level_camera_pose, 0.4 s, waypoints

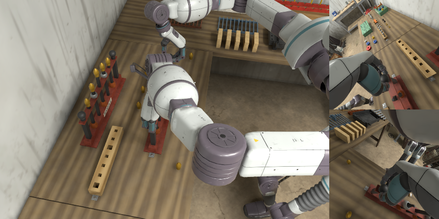R 22 965 1121, -26 97 5, 95 26 -17, 25, tips 21 36 152, 34 81 155, 9 81 154. L -52 967 739, 5 97 25, 17 -26 95, 24, tips 22 -37 152, 33 -81 154, 9 -81 154. Camera 1172, 0 77 63, 100 0 0
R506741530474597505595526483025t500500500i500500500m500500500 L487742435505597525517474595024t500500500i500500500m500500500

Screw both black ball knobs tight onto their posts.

R505741530486596522550526418009t504530490i498484495m500485494 L487742434522596514582474550009t501475492i498515495m500513494
